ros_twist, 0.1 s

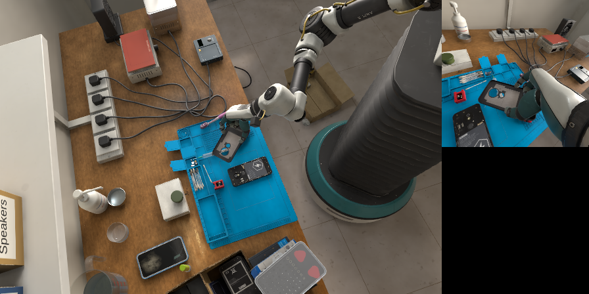R 394 -531 89, 40 -4 -91, -6 -100 1, 35, tips 15 12 124, 15 81 125, 7 44 63, -10 42 56, -22 42 51. Camera 760 -298 991, -31 -25 -92, -46 88 -8

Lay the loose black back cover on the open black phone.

twist: {linear: {x: 0.054, y: 0.155, z: -0.014}, angular: {x: 0.12, y: 0.04, z: 1.28}}
gripper: {position: 0.020}
thumb: {thumb_x: 0.000, thumb_y: 0.000, thumb_z: 0.000}
index: {index_x: 0.000, index_y: 0.000, index_z: 0.000}
middle: {middle_x: 0.000, middle_y: 0.000, middle_z: 0.000}
ring: {ring_x: 0.000, ring_y: 0.000, ring_z: 0.000}
little: {little_x: 0.000, little_y: 0.000, little_z: 0.000}
